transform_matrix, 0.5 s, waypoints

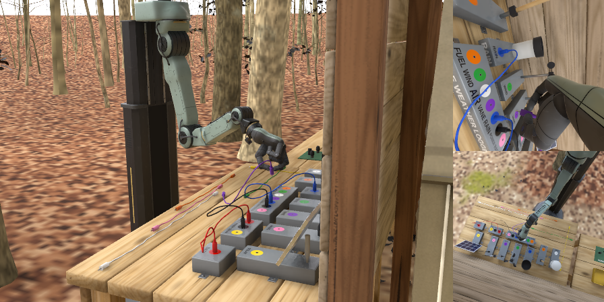R 692 -62 156, 40 -54 -74, 84 54 6, 1, tips 22 41 129, 25 67 131, 8 54 76, -13 52 68. Base. Camera 1784 -1373 625, -69 69 -23, 71 71 -2
matrix: -0.370 0.837 0.403 0.692 0.647 0.543 -0.535 -0.062 -0.667 0.062 -0.743 0.156; gripper: 0.001; thumb: 0.022 0.041 0.129; index: 0.025 0.067 0.131; middle: 0.008 0.054 0.076; ring: -0.013 0.052 0.068
base: 0.000 0.000 0.000

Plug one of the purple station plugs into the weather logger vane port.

matrix: -0.417 0.648 0.638 0.695 0.332 0.762 -0.556 -0.045 -0.846 -0.020 -0.533 0.088; gripper: 0.000; thumb: 0.023 0.050 0.124; index: 0.027 0.058 0.126
